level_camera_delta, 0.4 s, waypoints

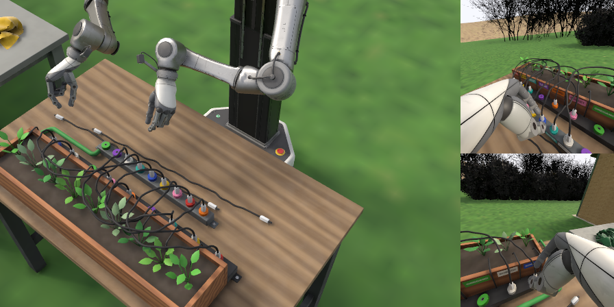R -509 1132 1147, 10 87 -48, -97 -2 -24, 9, tips 16 32 134, 17 68 135, 7 47 80, -11 44 71. L -230 1140 1069, -44 87 -20, -35 3 94, 7, tips 16 -34 134, 17 -68 135, 7 -47 80, -11 -44 71. Base. Camera 1340, 1 77 64, 100 -2 0

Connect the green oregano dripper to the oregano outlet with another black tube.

R528472538524485520492t500500500i499498500m499500500r500499500 L558516465498514469502t500502500i500499500m500500501r500501500 B500500500
